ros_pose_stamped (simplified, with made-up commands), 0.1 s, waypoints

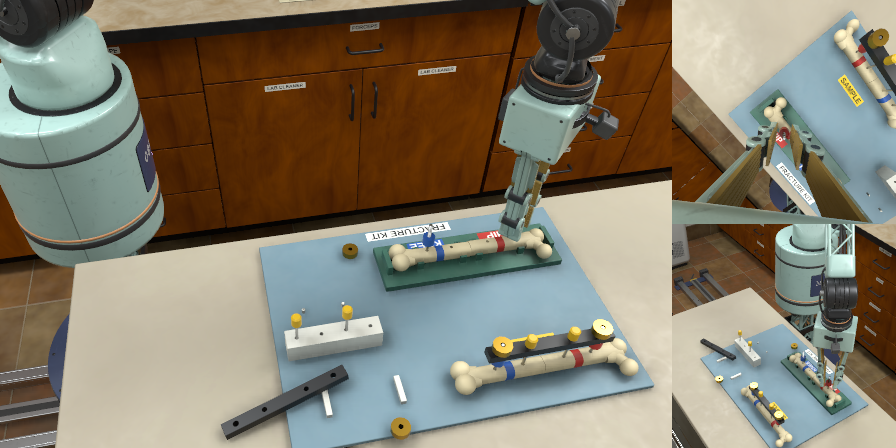R 736 -434 86, 0 0 -100, -71 -70 0, 26. Base. Camera 330 -1070 775, 13 69 -71, 98 -18 1
pose: {position: {x: 0.7359, y: -0.4340, z: 0.0856}, orientation: {x: 0.922, y: -0.387, z: -0.001, w: 0.000}}
gripper: {position: 0.0265}
base: {forward: 0.0000, left: 0.0000, turn_left: 0.000}

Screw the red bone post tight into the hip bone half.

pose: {position: {x: 0.7359, y: -0.4342, z: 0.0854}, orientation: {x: 0.923, y: -0.386, z: -0.001, w: 0.000}}
base: {forward: 0.0006, left: 0.0000, turn_left: 0.000}
